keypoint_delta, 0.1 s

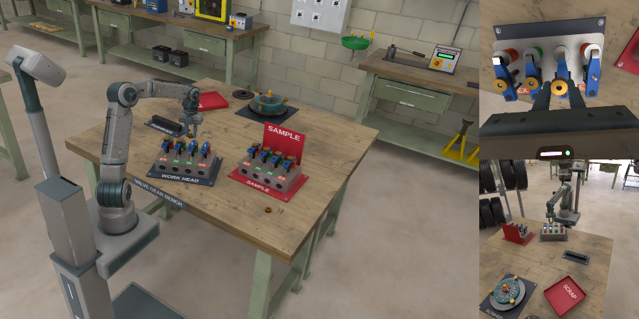R -186 886 1547, 0 100 -1, 99 0 -14, 28. Base. Camera 2050, 3 55 83, 100 -6 0

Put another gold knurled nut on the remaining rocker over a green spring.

R506511494512501497490500499 B500500500
